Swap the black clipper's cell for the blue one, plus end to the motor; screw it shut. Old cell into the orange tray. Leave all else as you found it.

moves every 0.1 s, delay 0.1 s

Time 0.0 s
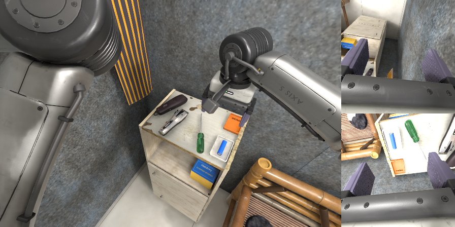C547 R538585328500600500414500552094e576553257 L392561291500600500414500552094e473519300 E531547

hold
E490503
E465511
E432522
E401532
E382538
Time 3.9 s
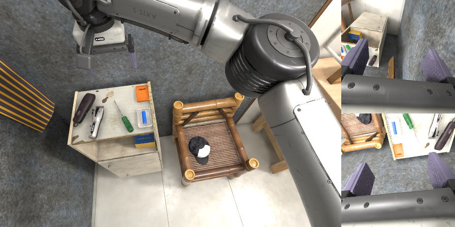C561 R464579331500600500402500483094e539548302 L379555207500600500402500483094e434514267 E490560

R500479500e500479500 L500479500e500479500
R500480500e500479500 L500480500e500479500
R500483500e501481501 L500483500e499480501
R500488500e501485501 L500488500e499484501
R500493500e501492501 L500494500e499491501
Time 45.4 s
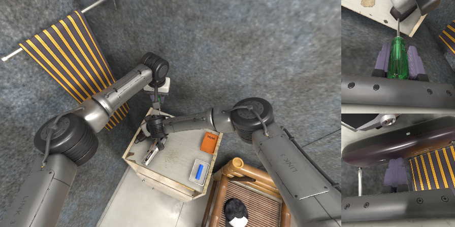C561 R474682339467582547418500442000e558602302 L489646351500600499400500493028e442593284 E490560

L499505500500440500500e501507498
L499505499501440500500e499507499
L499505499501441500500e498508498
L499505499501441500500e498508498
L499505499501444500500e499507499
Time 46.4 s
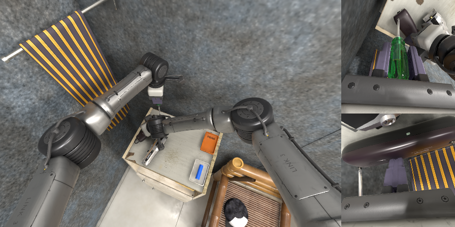C561 R474683339467582547418500442000e558602302 L488646351500600499497499400028e443596283 E490560

L500500499501503500500
L500500500501523500500
L500500501500545499500
L500500501500556499500
L501500500501558500500e499494502
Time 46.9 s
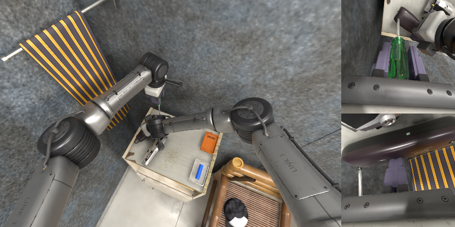C561 R474682339467582547418500442000e558602302 L488646351500600499446499416028e442596283 E490560

L501500500501559500500
L501500500501559500500
L501500500500559500500
L501500500500559500500
L501500499500559499500e498494502
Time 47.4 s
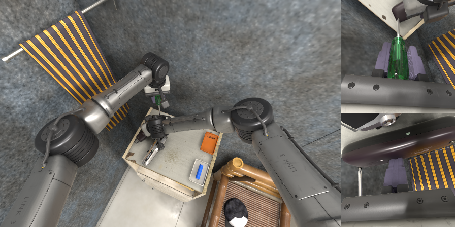C561 R474683339467582547418500442000e558602302 L489646351500600499400500507028e442594284 E490560

L501500499501559499500
L500500499501560500500
L501500499500559500500
L500500499500559500500
L500500499500559500500e498494500
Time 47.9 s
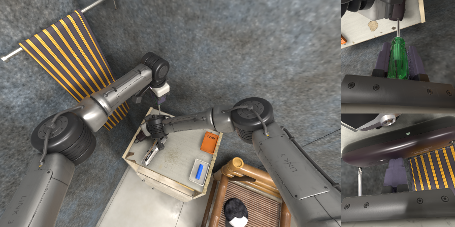C561 R474682339467582547418500442000e558602302 L489645351500600500458500591028e441592284 E490560

L499500498500559500500
L500500499500559500500
L500500499500560500500
L499501499500556500500
L499503499500536500500
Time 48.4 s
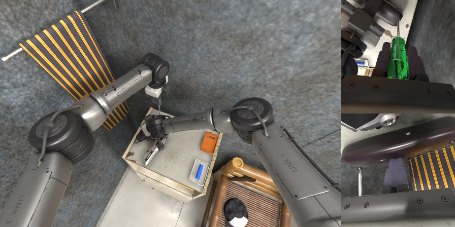C561 R474682339467582547418500442000e558602302 L489646350500600499559500581028e441590285 E490560

L500505500
L500505499500498500500
L500505499501489500500e498499500
L500505499501471500500
L500505500500452500500
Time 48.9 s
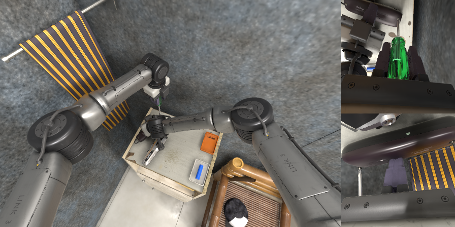C561 R474682339467582547418500442000e558602302 L489646350500600499545500589028e441590285 E490560

L501505500500443501500
L501505500500441501500
L500505500500440501500e501504498
L499505500501440500500e498502499
L499505500501440500500
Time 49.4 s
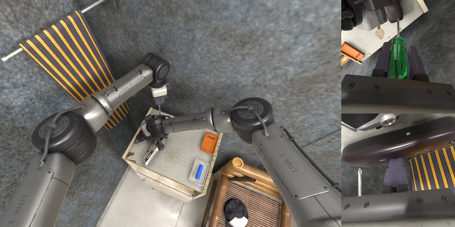C561 R474682339467582547418500442000e558602302 L489646351500600499445501584028e442591284 E490560

L499505500500440500500
L499505500500441500500
L499505499500440500500
L500505499501440501500e500505499
L499505499500440500500e500504500
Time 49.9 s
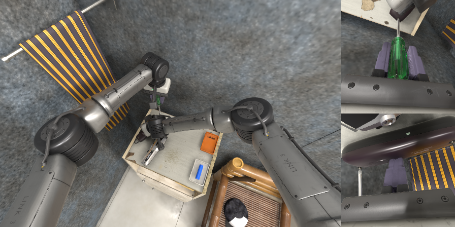C561 R474682339467582547418500442000e558602302 L489646351500600499400500504028e442593284 E490560

L499505500500440500500e500505498
L499505499500441500500e499506498
L499505499501441501500e499507498
L499505499501441500500e498507498
L499505499501440500500e499508498
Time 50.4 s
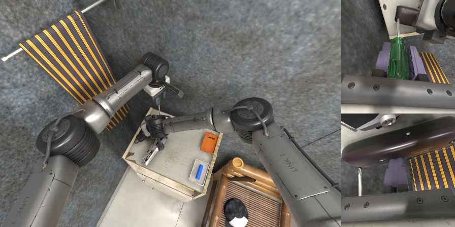C561 R474682339467582547418500442000e558602302 L488646351500600499447499415028e442595284 E490560

L499505499501444500500e499507499
L500505499501463500500
L500505499501485500500
hold
hold
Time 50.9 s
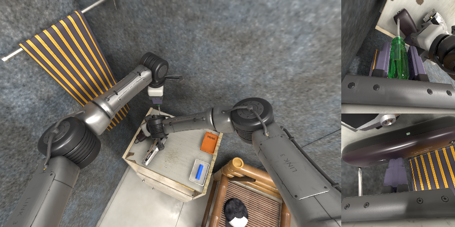C561 R474682339467582547418500442000e558602302 L488646351500600499497499400028e442596283 E490560

L499503499
L500500499501503500500
L500500500501523500500
L500500501500545500500
L500500501500556500500
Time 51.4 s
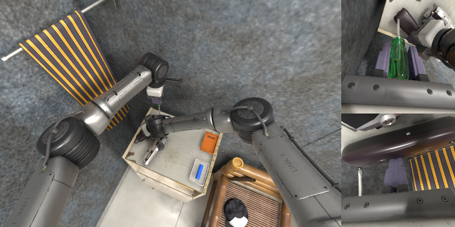C561 R474682339467582547418500442000e558602302 L488646351500600499455499410028e442596283 E490560

L501500500500558500500e499493501
L501500500501559500500
L501500500500559499500
L501500500500559499500
L501500499500560500500
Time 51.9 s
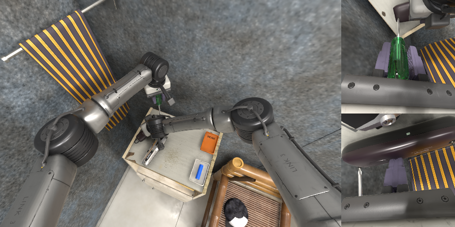C561 R474682339467582547418500442000e558602302 L488646351500600499401500485028e442593284 E490560

L501500499501560500500e498493502
L501500499500559499500
L500500499500558499500
L501500498500559500500
L500500499500559500500
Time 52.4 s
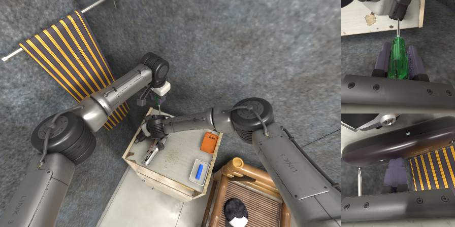C561 R474682339467582547418500442000e558602302 L489646351500600500440500580028e441592284 E490560

L500500499500559500500
L500500499500559499500e497494500
L500500499500559499500
L499500499501560500500
L500501498501555500500
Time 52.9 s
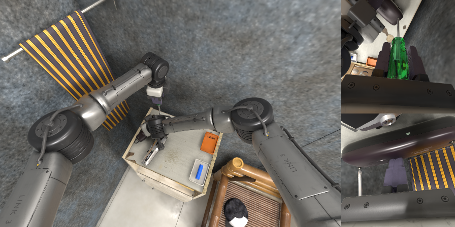C561 R474682339467582547418500442000e558602302 L489646350500600500542500591028e441590285 E490560

L500503499500535500500
L500505500
L500505500500499500500
L500505499500490500500
L500505499501471500500
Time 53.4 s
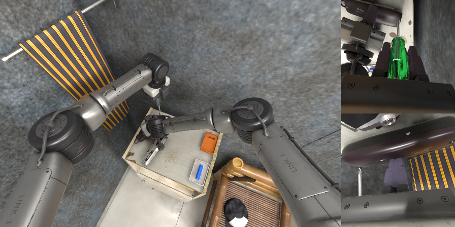C561 R474682339467582547418500442000e558602302 L489646350500600499563501577028e441590285 E490560

L500505499500452500500e499503499
L500505500500443500500e501502500
L501505500500441501500e503504499
L501505499500440501500e502505499
L500505500500440500500e501505499
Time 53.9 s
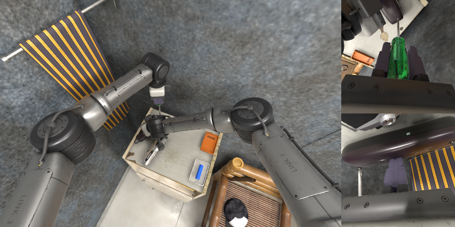C561 R474682339467582547418500442000e558602302 L489646351500600499474501596028e442591285 E490560

L499505500500440500500e500506498
L500505500500440500500e500505498
L499505499500441500500
L499505499500441500500
L499505499500440500500
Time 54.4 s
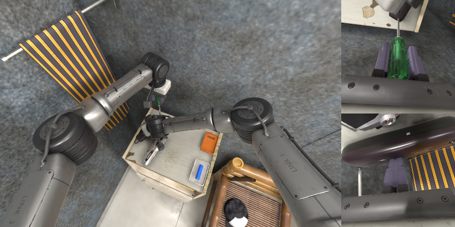C561 R474682339467582547418500442000e558602302 L489646351500600499403500525028e442593284 E490560

L499505500500440500500
L499505499500440500500e500504500
L499505499500440500500
L499505499501440500500
L499505499501441500500
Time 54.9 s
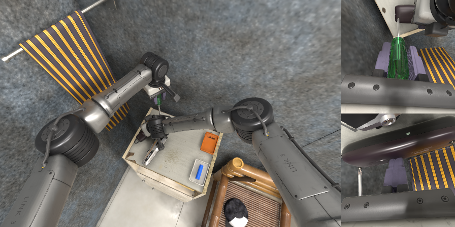C561 R474682339467582547418500442000e558602302 L488646351500600499431499428028e442595284 E490560

L499505499500441500500
L499505499500444500500e499505498
L500505499501463500500
hold
hold
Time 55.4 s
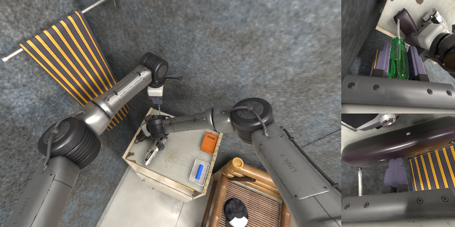C561 R474683339467582547418500442000e558602302 L488646351500600499497499400028e442596283 E490560

hold
L500503499
L500500499501503500500
L500500500501522500500
L500500501500544500500
L501500501500556500500
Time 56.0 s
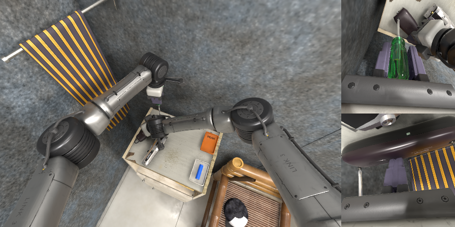C561 R474683339467582547418500442000e558602302 L488646351500600499466499406028e442596283 E490560

L501500500501559500500e498494502
L501500500501560499500
L501500500500559499500
L501500500500559500500
L501500499501559500500e498496501
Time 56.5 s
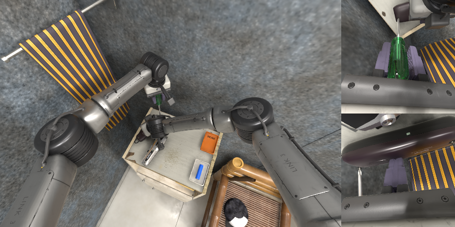C561 R474682339467582547418500442000e558602302 L489645351500600500400500496028e442593284 E490560

L501500499500559499500
L501500499500559499500
L501500499500559500500e499496500
L501500499500559500500
L500500499500559499500
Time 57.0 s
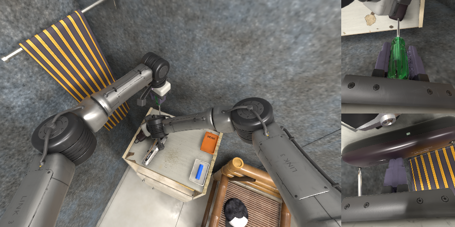C561 R474682339467582547418500442000e558602302 L489645351500600500440500580028e442591284 E490560

L500500498500559499500e497496501
L499500498500559499500
L500500499501560500500
L500500499501559500500
L500501499500555500500e501497501
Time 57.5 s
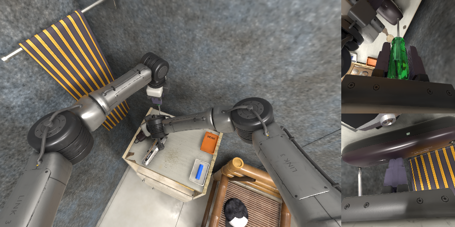C561 R474682339467582547418500442000e558602302 L489645350500600500550500586028e440590285 E490560

L499503499500536500500
L500505499
L500505499500498500500
L500505499500489500500
L500505499500471500500
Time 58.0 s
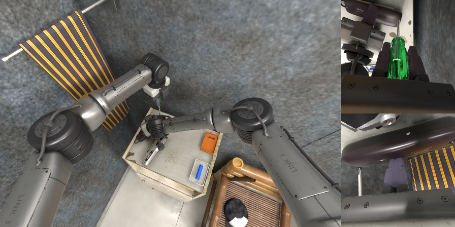C561 R474683339467582547418500442000e558602302 L489646350500600499563500578028e441590285 E490560

L501505499500453501500
L501505499500443501500e502503500
L500505500500441500500e501502500
L500505500500440500500e500503498
L500505500500440500500e501505499
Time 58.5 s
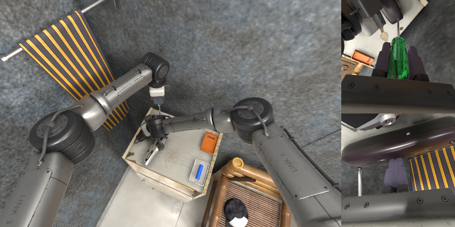C561 R474682339467582547418500442000e558602302 L489646351500600499474501597028e441591285 E490560

L500505500500440500500e501506499
L500505500500440500500e501506498
L500505499500441500500e500506498
L499505499500441500500e499505499
L499505499500440500500
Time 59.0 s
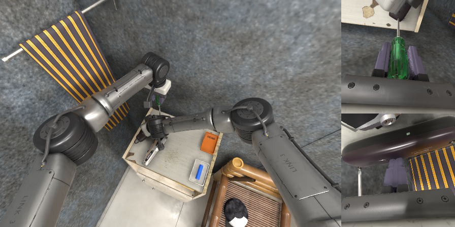C561 R474683339467582547418500442000e558602302 L489646351500600499403500525028e442592284 E490560

L499505499500440500500
L499505499500440500500
L499505499500441500500
L499505499500441500500e499506498
L499505498501440500500e497505499
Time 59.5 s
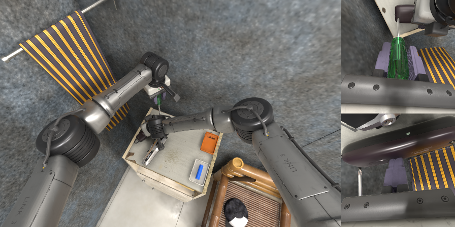C561 R474682339467582547418500442000e558602302 L488646351500600499430499428028e443595284 E490560

L499505498501440500500e497506499
L500505499500444500500
L500505499500464500500
L500505499501485500500
hold
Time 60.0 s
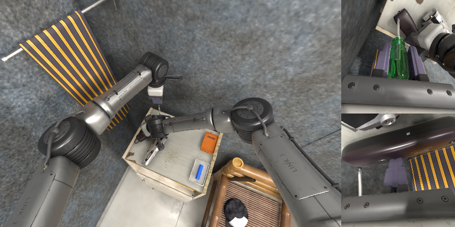C561 R474682339467582547418500442000e558602302 L488646351500600499497499400028e442596283 E490560

hold
L500503499
L500500499501503500500
L500500500500523499500
L500500500500545499500
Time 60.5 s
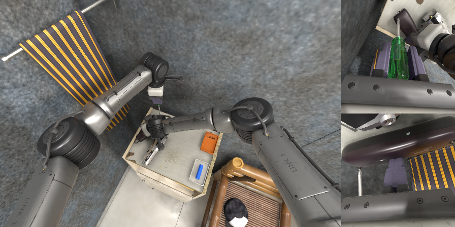C561 R474682339467582547418500442000e558602302 L488645351500600499484499401028e442596283 E490560

L501500500500556500500
L501500500501558500500e499494502
L501500500500559499500
L501500500500560499500
L501500500500560500500
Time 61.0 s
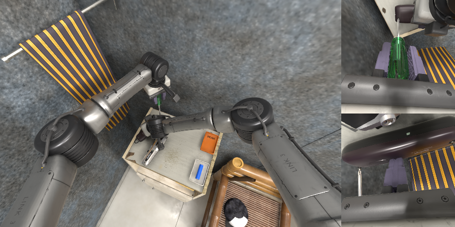C561 R474682339467582547418500442000e558602302 L488645351500600499406500465028e442594284 E490560

L501500499501559500500e498494502
L501500499500559499500
L501500499500559499500
L501500499500559500500
L501500499501559500500
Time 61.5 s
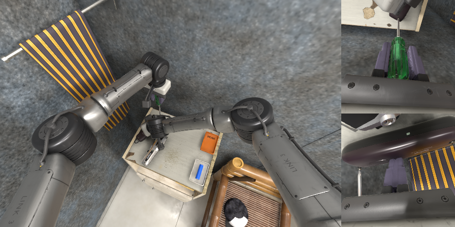C561 R474682339467582547418500442000e558602302 L489645351500600499424500565028e442592284 E490560

L500500499500559499500e498495501
L500500498500559499500
L500500498500559500500
L500500498501560500500
L500500499500560500500e499496500
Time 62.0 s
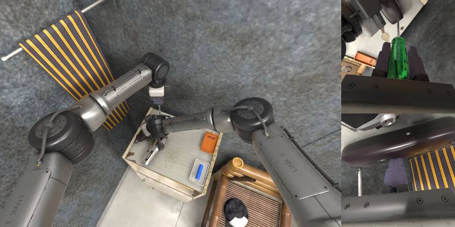C561 R474682339467582547418500442000e558602302 L489645350500600500521500598028e440590285 E490560

L499501500500555500500
L500503500500535500500
L500505499
L500505499500498500500
L500505499500489500500
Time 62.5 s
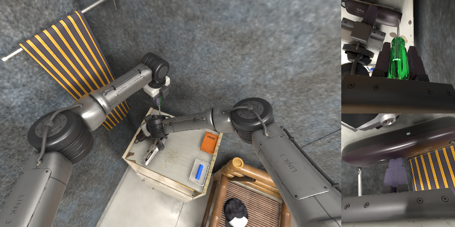C561 R474682339467582547418500442000e558602302 L489646350500600499566500575028e441590285 E490560

L500505499500471500500
L500505499500453500500e500502500
L500505499500443500500
L501505499500441500500
L501505499500440501500
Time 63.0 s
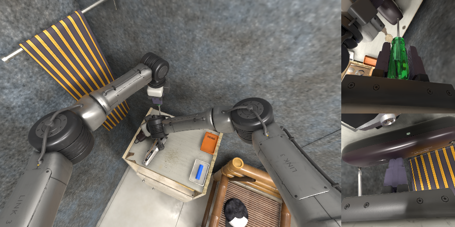C561 R474682339467582547418500442000e558602302 L489645350500600499484501599028e441591285 E490560

L500505500500440500500
L500505500500440500500e501504499
L499505500500440500500e500503499
L500505499500441500500e500504499
L499505499500441500500e499506498
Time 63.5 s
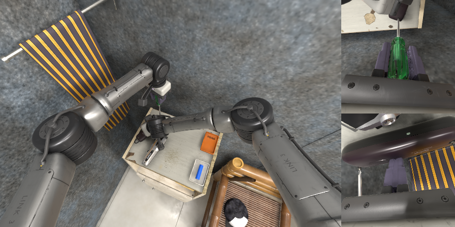C561 R474682339467582547418500442000e558602302 L489645351500600499410500545028e442592284 E490560

L499505499500440500500e500506499
L499505499500440500500e500506499
L499505499500440500500e499506498
L499505499500441500500e499507498
L499505499500441500500e499507498
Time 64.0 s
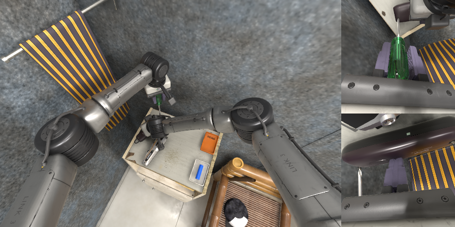C561 R474682339467582547418500442000e558602302 L488645351500600499417499444028e442594284 E490560

L499505498501440500500e498507499
L499505498501440500500
L499505499500444500500
L499505499500464500500
hold
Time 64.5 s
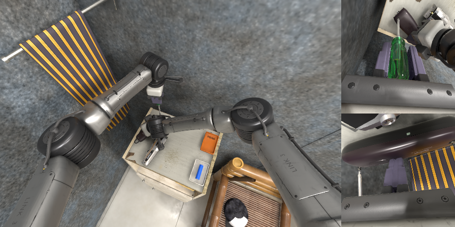C561 R474683339467582547418500442000e558602302 L488645351500600499495499400028e442596283 E490560

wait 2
L500503499
L500501499
L498498499501504500500
L496495499500512500500
L492493500500525500500
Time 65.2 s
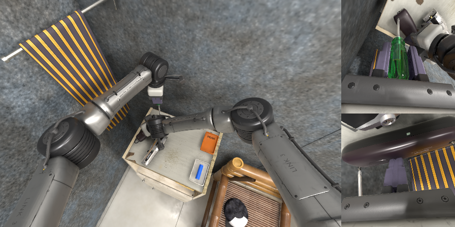C561 R474682339467582547418500442000e558602302 L487644351500600500489500401028e441596283 E490560

L488495500500537500500
L485497499500546500500e484492500
L484498498500551500500
L483498499500553499500
L483499498500554499500
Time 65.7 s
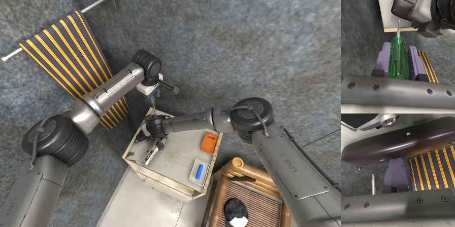C561 R474682339467582547418500442000e558602302 L481643350500600500426500433028e433593283 E490560

L483499496500553500500
L483500493500553500500e480494497
L483500489500553500500
L484499486500554500500
L485500484500554500500
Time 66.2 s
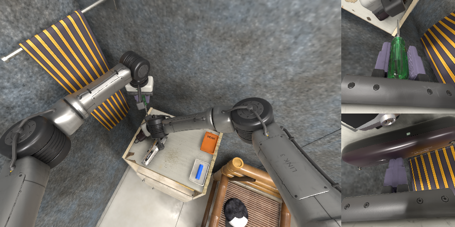C561 R474682339467582547418500442000e558602302 L472642347500600500403500523028e422592281 E490560

L485501483500554500500
L485501482500553500500
L487501482499553500500e478495492
L492500481499553500500e480494492
L496500480500553499500e482494493
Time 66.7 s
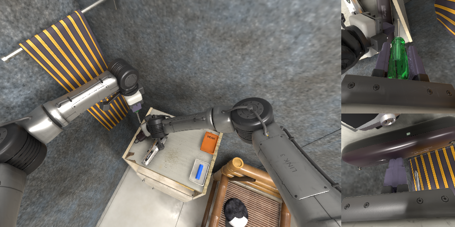C561 R474682339467582547418500442000e558602302 L464642338500600500465500594028e410590276 E490560

L498501480500553499500
L499501480500553500500
L500501480500553500500
L500501480500552500500
L500501483500547500500
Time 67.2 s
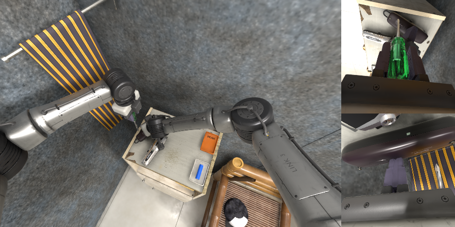C561 R474682339467582547418500442000e558602302 L464643327500600500564500577028e402589273 E490560

L500502487500541500500
L500502492500531499500e495496498
L500503496500523499500
L499502499500515500500
L500502499500509500500
